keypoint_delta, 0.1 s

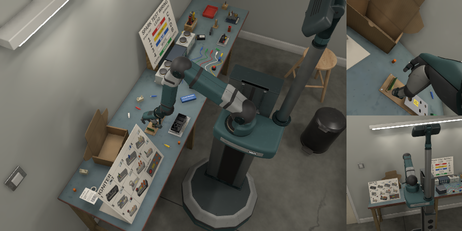R -146 1531 1003, 1 100 2, -92 0 40, 40, tips 15 9 124, 15 84 125, 6 44 74. Base. Camera 1614, 0 82 57, 100 0 0

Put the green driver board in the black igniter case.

R501509502504500498495500502t500500500i500500500m500501500 B500500500
